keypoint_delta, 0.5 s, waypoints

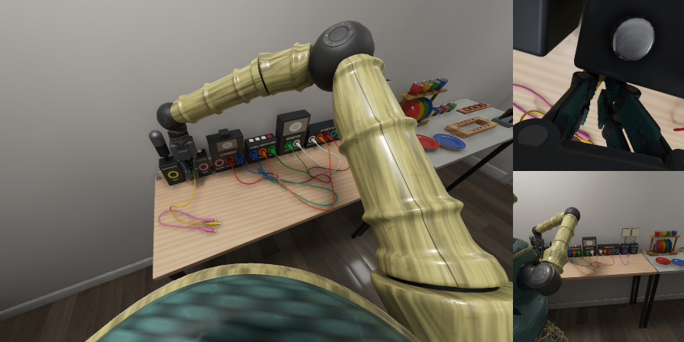R -257 498 476, 5 99 -12, 93 0 38, 11. Base. Head 5 46. Camera 1415, 0 72 70, 100 0 0

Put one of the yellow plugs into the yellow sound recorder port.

R500500499486500497514500508 B500500500
